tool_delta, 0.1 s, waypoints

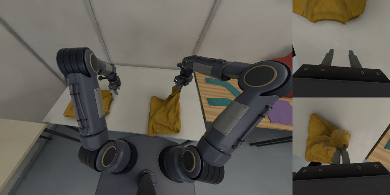R 244 562 457, 0 100 -1, 94 0 35, 5. L -236 637 493, 0 100 0, 11 0 99, 45. Base. Head 6 56. Camera 795, 0 83 56, 100 0 0

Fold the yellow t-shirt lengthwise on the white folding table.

R498514502500500490495 L500500499500500501500 B500499500 E502500
